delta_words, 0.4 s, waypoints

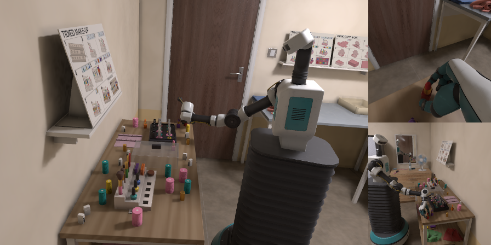R 70 719 1716, -33 87 37, 75 0 67, 18, tips 15 24 125, 16 69 125, 6 44 74, -10 40 66, -22 39 60. Base. Camera 751, 3 39 92, 100 -8 0

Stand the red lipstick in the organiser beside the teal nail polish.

R right 0 tipaway 0 close 9t500507500i500495500m500500500r500500500l501500499 B500500500
